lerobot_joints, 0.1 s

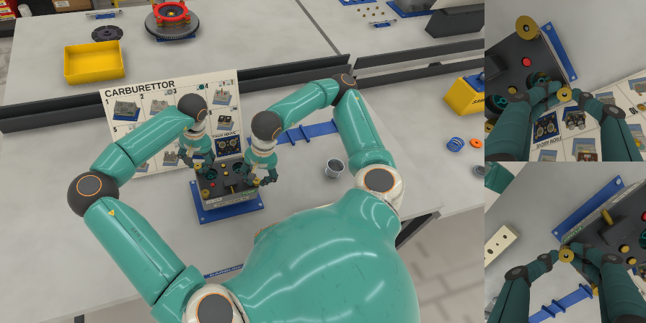R joints 103 59 -58 134 -79 98 -115, 338 -105 131, 1 0 -100, 83 56 0, 14, tips 0 -17 145, 12 15 147, -12 14 146. L joints 117 41 -76 93 -80 91 118, 482 9 132, 0 0 -100, 76 65 0, 14, tips 0 17 145, 12 -14 146, -12 -15 146. Torso joints 415. Base. Camera -35 287 932, 45 -40 -80, -60 -80 6
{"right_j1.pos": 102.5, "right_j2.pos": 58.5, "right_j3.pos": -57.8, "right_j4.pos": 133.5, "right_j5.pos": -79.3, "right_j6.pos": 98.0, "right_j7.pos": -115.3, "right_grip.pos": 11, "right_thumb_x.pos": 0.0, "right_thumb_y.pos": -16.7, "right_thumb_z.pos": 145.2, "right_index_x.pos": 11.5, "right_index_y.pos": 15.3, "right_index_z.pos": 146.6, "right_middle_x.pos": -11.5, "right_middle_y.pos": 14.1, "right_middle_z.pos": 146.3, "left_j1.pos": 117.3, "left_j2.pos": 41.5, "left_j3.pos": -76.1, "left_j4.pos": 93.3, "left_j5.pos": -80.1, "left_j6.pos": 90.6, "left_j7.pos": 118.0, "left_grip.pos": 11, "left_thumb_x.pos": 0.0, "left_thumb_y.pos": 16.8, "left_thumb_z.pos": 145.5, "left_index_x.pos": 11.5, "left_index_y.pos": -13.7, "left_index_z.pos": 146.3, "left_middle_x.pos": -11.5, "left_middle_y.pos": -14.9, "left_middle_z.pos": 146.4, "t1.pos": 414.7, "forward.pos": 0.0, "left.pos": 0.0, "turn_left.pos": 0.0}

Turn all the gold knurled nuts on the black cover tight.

{"right_j1.pos": 103.7, "right_j2.pos": 59.3, "right_j3.pos": -59.3, "right_j4.pos": 133.8, "right_j5.pos": -79.1, "right_j6.pos": 96.2, "right_j7.pos": -87.9, "right_grip.pos": 0, "right_thumb_x.pos": 0.0, "right_thumb_y.pos": -3.6, "right_thumb_z.pos": 140.2, "right_index_x.pos": 11.5, "right_index_y.pos": 5.2, "right_index_z.pos": 143.1, "right_middle_x.pos": -11.5, "right_middle_y.pos": 5.1, "right_middle_z.pos": 142.2, "left_j1.pos": 116.2, "left_j2.pos": 41.0, "left_j3.pos": -74.4, "left_j4.pos": 93.3, "left_j5.pos": -81.1, "left_j6.pos": 91.8, "left_j7.pos": 90.7, "left_grip.pos": 0, "left_thumb_x.pos": 0.0, "left_thumb_y.pos": 0.3, "left_thumb_z.pos": 139.0, "left_index_x.pos": 11.5, "left_index_y.pos": -2.7, "left_index_z.pos": 142.3, "left_middle_x.pos": -11.5, "left_middle_y.pos": -2.3, "left_middle_z.pos": 141.9, "t1.pos": 414.5, "forward.pos": 0.1, "left.pos": 0.1, "turn_left.pos": 0.0}
